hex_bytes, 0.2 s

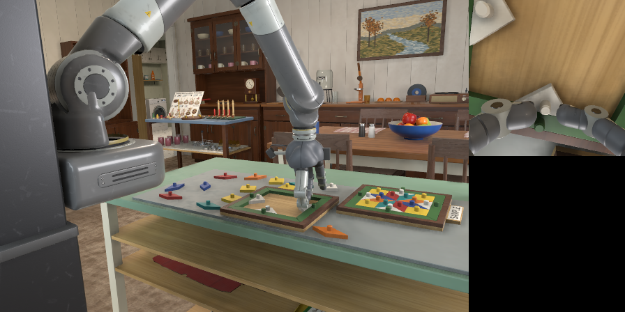R 180 318 920, 3 100 3, 36 -4 93, 18, tips 0 -22 158, 30 125 156, 0 20 160, -30 121 160. Base. Camera 357, -1 19 98, 100 4 0

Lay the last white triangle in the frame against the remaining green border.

7FD80675C800800800E1980080080080080080080080080080080B800800800800
